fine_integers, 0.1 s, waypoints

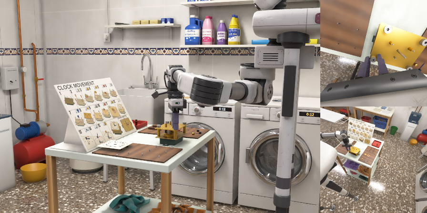R 560 49 80, -1 0 -100, 48 -88 0, 21. Base. Camera 53 1456 403, 37 -91 -16, -93 -38 0
56007,4860,8029,-30445,-7695,80,2115,0,0,0

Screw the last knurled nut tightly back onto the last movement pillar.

55964,4837,8036,-28789,-12589,85,2115,0,-17,2
